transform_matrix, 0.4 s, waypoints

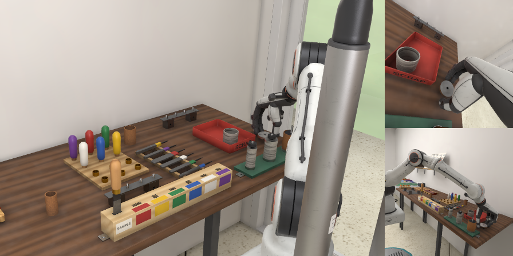R 591 -542 827, 3 0 -100, 97 -25 3, 64, tips 21 24 177, 34 108 178, 9 109 178, -14 57 93, -30 56 84. Base. Camera -352 689 1512, 68 -62 -40, -66 -75 4
matrix: 0.248 0.968 0.027 0.591 0.969 -0.248 -0.002 -0.542 0.005 0.027 -1.000 0.827; gripper: 0.064; thumb: 0.021 0.024 0.177; index: 0.034 0.108 0.178; middle: 0.009 0.109 0.178; ring: -0.014 0.057 0.093; little: -0.030 0.056 0.084
base: 0.000 0.000 0.000

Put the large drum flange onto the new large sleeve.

matrix: 0.248 0.968 0.028 0.590 0.969 -0.248 -0.002 -0.543 0.005 0.028 -1.000 0.826; gripper: 0.053; thumb: 0.021 0.029 0.177; index: 0.034 0.103 0.178; middle: 0.009 0.103 0.178; little: -0.031 0.056 0.085
